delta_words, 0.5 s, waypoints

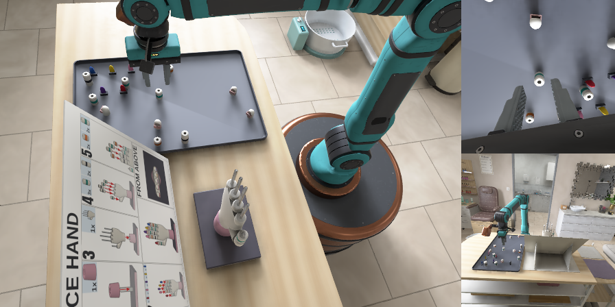R -106 603 514, 0 100 0, -97 0 -23, 36. Camera 692, 11 88 47, 99 -12 0

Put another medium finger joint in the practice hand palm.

R left 2 down 60 away 11 tipaway 0
